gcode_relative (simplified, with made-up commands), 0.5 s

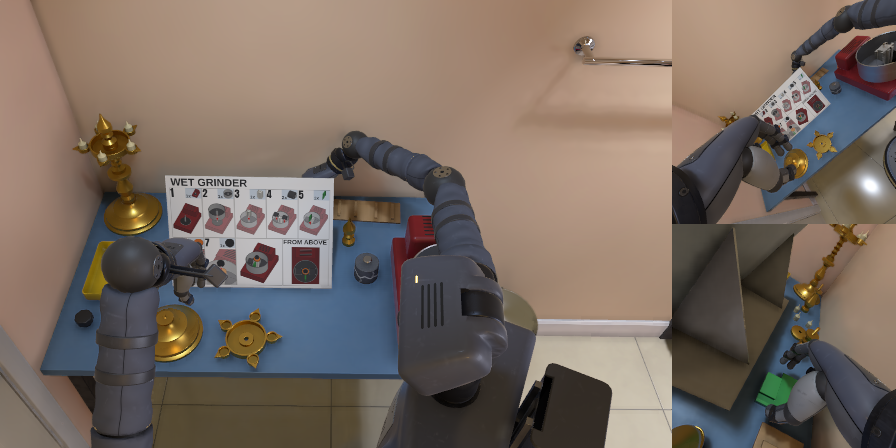R 553 -572 60, -5 17 -98, 92 39 2, 65, tips 15 7 124, 24 87 126, 6 87 125, -10 40 66, -22 39 60. L 486 22 457, 0 0 -100, -28 96 0, 20, tips 15 -30 124, 24 -65 125, 6 -65 125, -10 -41 66, -22 -39 59. Base. Camera 59 448 1254, 26 -62 -75, -91 -41 3

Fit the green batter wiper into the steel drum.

T1 G91 G1 X1.9 Y-0.5 Z-39.1 A-0.3 B-0.6 C0.0 S65.0
T2 G91 G1 X0.0 Y0.0 Z0.0 A0.0 B0.0 C0.0 S20.4
